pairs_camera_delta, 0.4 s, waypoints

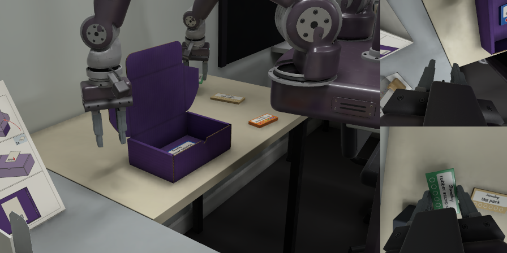R 20 -185 1599, 2 79 61, 99 6 -12, 55. L -165 24 922, 2 92 40, 95 -14 28, 36. Base. Camera 543, -1 -92 -40

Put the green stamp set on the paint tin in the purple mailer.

R: position x=+12 y=-41 z=-57 rotation rx=+0.8 ry=-16.5 rz=-5.3 grip=-10 | L: position x=+0 y=+0 z=+0 | base forward=+0 left=+0 turn_left=+0.0
